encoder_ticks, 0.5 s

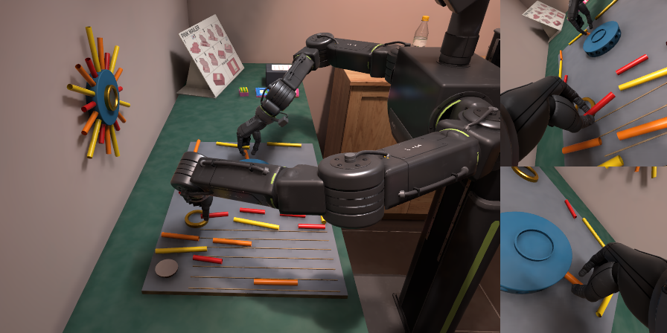R joints 85 55 -100 120 45 -61 68, 507 -172 47, 0 -1 -100, 98 18 0, 8, tips 13 25 104, 13 54 105, 5 37 58, -8 35 52, -18 34 47. L joints 91 35 -105 67 130 -57 -65, 598 147 69, -1 1 -100, -14 99 1, 0, tips 13 -29 104, 13 -47 105, 5 -37 56, -8 -34 50, -18 -34 45. Torso joints 651. Base. Camera 480 808 635, 2 -84 -55, -100 -2 0
3012,2678,905,3409,2559,1357,2820,8,13,25,104,13,54,105,5,37,58,-8,35,52,-18,34,47,3086,2452,851,2816,3529,1399,1313,0,13,-29,104,13,-47,105,5,-37,56,-8,-34,50,-18,-34,45,651,0,0,2048

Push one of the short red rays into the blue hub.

3060,2551,893,3462,2667,1438,2624,11,13,24,104,13,55,105,5,37,60,-8,35,55,-18,33,50,3104,2241,795,2774,3489,1549,1545,0,14,-35,102,14,-42,103,5,-37,57,-8,-34,51,-18,-34,45,651,0,0,2048
